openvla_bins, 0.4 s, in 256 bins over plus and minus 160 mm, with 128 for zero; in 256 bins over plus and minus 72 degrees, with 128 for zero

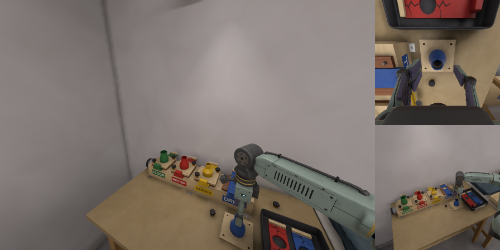R 202 335 483, 0 96 29, -45 26 -85, 74. Base. Camera 569, 0 -96 -29

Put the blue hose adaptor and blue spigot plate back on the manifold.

129 163 139 128 128 128 157 128 128 128
